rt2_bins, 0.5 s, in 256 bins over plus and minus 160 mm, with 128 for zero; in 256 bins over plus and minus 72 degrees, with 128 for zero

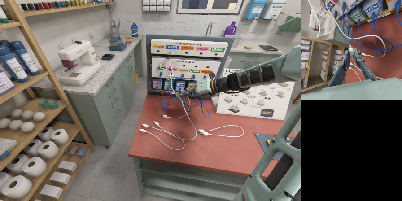R 591 76 203, 37 70 -61, 38 -72 -59, 16. Base. Camera 4 149 636, 76 13 -64, 17 -99 0

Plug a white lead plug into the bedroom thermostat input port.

0 183 116 177 181 150 115 254 128 128 128
